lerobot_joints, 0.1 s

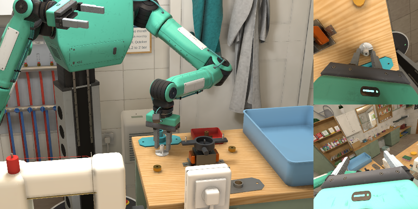R joints 42 34 -3 141 -118 73 28, 500 -168 504, 73 68 -7, 67 -72 -17, 110. L joints 54 27 -74 103 -121 94 14, 515 66 29, 0 -1 -100, -84 -55 1, 33. Torso joints 744. Base. Camera 1683 -672 733, -79 48 -37, 52 85 0
{"right_j1.pos": 41.9, "right_j2.pos": 33.8, "right_j3.pos": -2.7, "right_j4.pos": 140.9, "right_j5.pos": -118.4, "right_j6.pos": 73.4, "right_j7.pos": 28.0, "right_grip.pos": 100, "left_j1.pos": 54.4, "left_j2.pos": 26.5, "left_j3.pos": -74.0, "left_j4.pos": 102.9, "left_j5.pos": -120.9, "left_j6.pos": 94.5, "left_j7.pos": 13.8, "left_grip.pos": 30, "t1.pos": 744.3, "forward.pos": 0.0, "left.pos": 0.0, "turn_left.pos": 0.0}

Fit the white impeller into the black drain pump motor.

{"right_j1.pos": 41.9, "right_j2.pos": 33.8, "right_j3.pos": -2.7, "right_j4.pos": 140.9, "right_j5.pos": -118.4, "right_j6.pos": 73.4, "right_j7.pos": 28.0, "right_grip.pos": 100, "left_j1.pos": 54.4, "left_j2.pos": 26.6, "left_j3.pos": -74.0, "left_j4.pos": 103.0, "left_j5.pos": -120.8, "left_j6.pos": 94.6, "left_j7.pos": 13.8, "left_grip.pos": 0, "t1.pos": 744.3, "forward.pos": 0.1, "left.pos": 0.0, "turn_left.pos": 0.0}
